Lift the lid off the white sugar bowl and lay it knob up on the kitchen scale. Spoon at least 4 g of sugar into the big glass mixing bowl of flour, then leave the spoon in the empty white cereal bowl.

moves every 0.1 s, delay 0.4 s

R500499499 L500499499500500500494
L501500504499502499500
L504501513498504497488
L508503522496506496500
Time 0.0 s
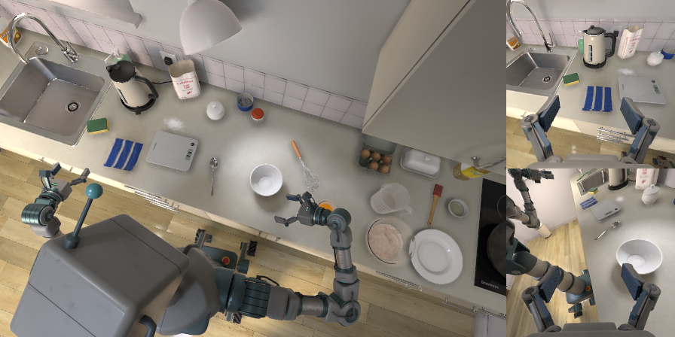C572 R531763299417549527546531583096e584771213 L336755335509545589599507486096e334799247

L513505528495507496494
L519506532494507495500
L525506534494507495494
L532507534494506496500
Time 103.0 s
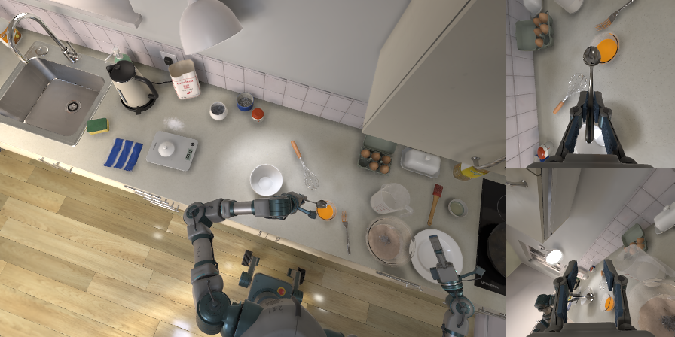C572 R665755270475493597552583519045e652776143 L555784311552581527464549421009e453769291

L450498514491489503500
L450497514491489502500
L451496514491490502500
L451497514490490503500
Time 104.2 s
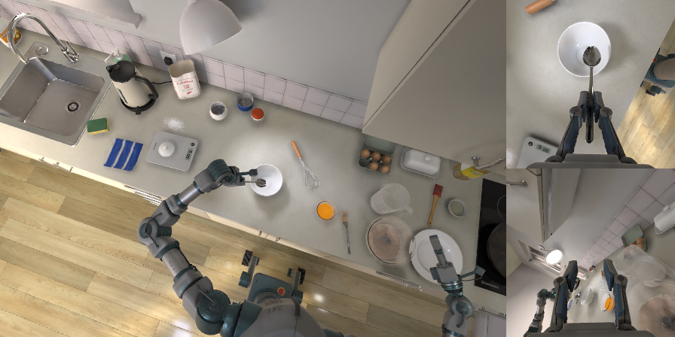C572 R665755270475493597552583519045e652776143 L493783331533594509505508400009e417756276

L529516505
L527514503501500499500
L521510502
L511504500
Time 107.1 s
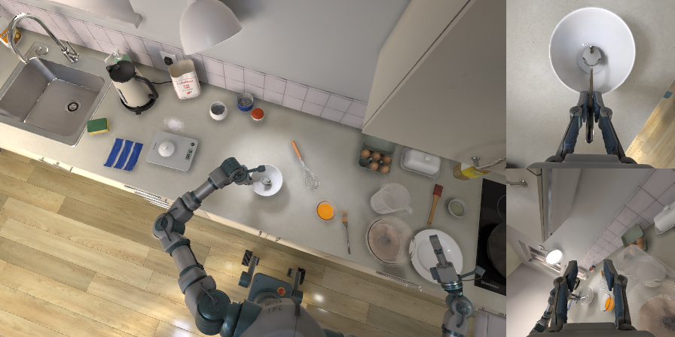C572 R665755270475493597552583519045e652776143 L503804336531595504514500401009e427765280

hold
hold
hold
L498495499
L498489499
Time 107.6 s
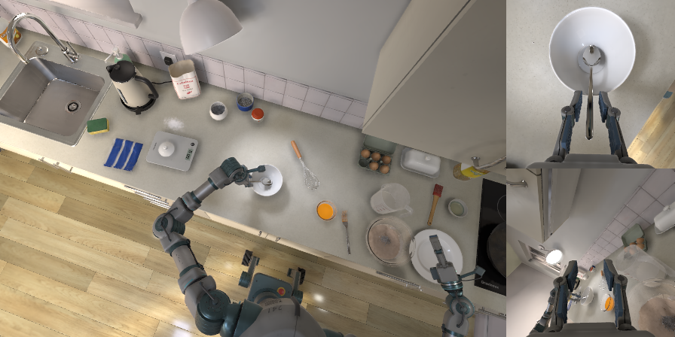C572 R665755270475493597552583519045e652776143 L503804336531595504514500401037e427765280

L497481499500500499500
L495474499500500498500
L491468498500500497500
L487464497501500495500
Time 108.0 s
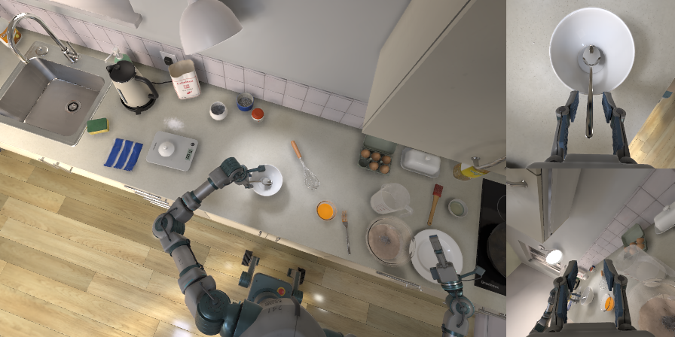C572 R665755270475493597552583519045e652776143 L503803336531595504514500401040e427765280

L485462497501500493500
L483463497501500492500
L484468497501500492500
L486473497501500493500
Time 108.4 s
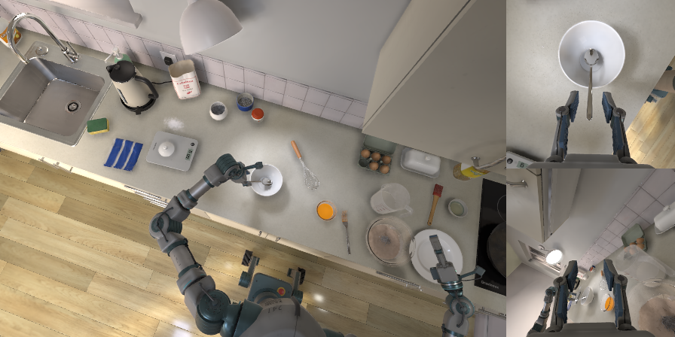C572 R665755270475493597552583519045e652776143 L501792336534594505514500401040e425761280

L490482498500501495500
L496492499
hold
hold
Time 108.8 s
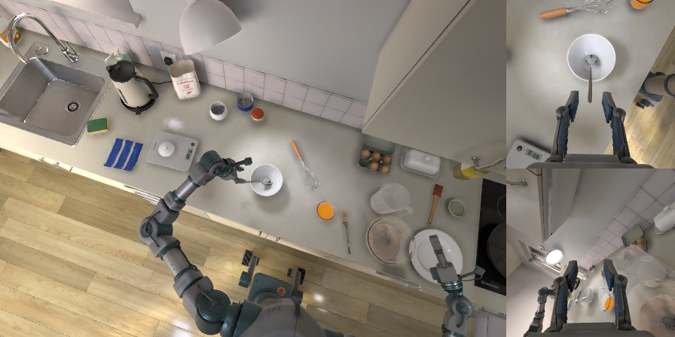C572 R665755270475493597552583519045e652776143 L494777335544589506514500401040e418756277

hold
hold
hold
hold
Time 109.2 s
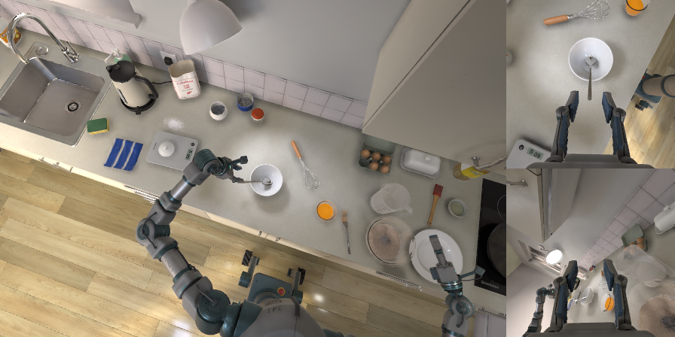C572 R665755270475493597552583519045e652776143 L492774335547588506513500401040e416755275

hold
hold
hold
hold
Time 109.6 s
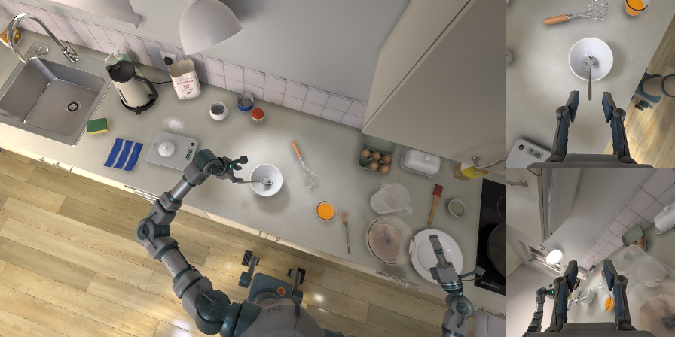C572 R665755270475493597552583519045e652776143 L492774335547588506513500401040e416755275

hold
hold
hold
hold
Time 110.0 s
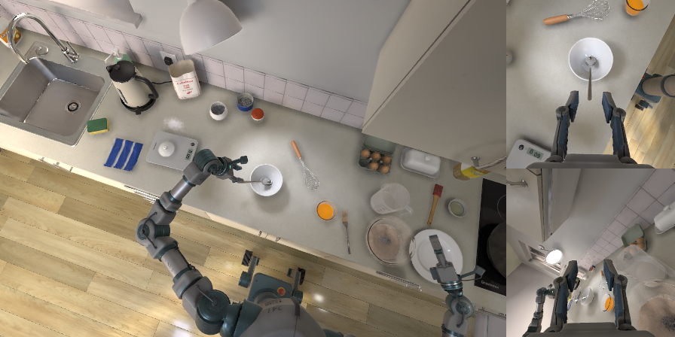C572 R665755270475493597552583519045e652776143 L492774335547588506513500401040e416755275

done
